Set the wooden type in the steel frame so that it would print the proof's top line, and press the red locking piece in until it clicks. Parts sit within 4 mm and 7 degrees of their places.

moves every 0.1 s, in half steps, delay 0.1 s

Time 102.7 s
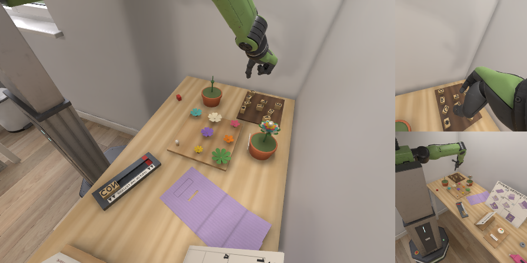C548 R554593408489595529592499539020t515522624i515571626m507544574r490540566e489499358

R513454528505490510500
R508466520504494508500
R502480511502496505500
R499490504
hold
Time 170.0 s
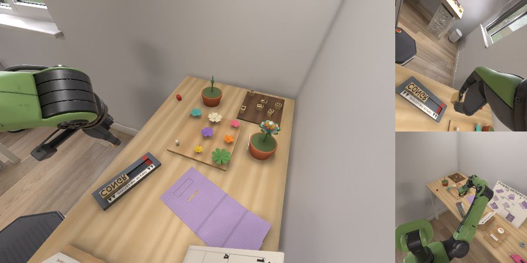C548 R445592328526595518428507569011t515529624i515566625m506544565r490542557e396522269

hold
hold
hold
hold
R499506502
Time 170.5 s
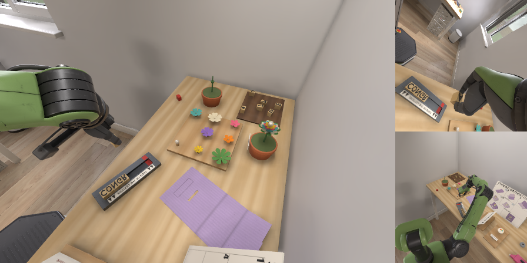C548 R445593328526595518428507569011t515529624i515566625m506544565r490542557e396522269

R499512502
R499520502499500497500
R499524502
R497526501499498497500
R498526499
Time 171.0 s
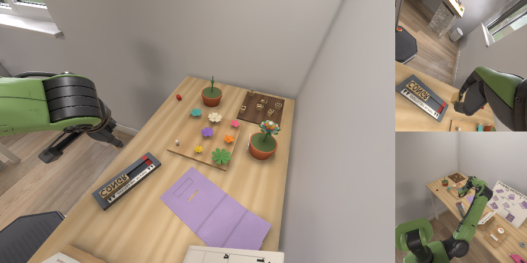C548 R445597329527595517428508569011t515529624i515566625m506544565r490542557e397524269

R498528499
R498528499499498497500
R497526501
R496520501
R498516499
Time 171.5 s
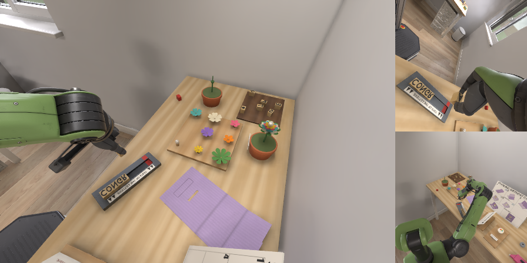C548 R445604328529594516427510568011t515529624i515566625m506544565r490542557e397526269

R498512499501500498500
hold
R500502500
hold
hold
hold
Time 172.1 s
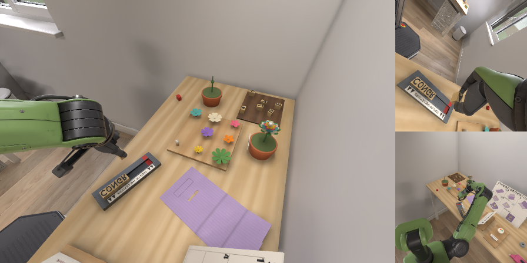C548 R445607328530594517427511568011t515529624i515566625m506544565r490542557e398527269

R500504500
R500516500e501516504
R497532501e499532504
R499544502e501542503
R502552501e501546503
R500550500e501546503
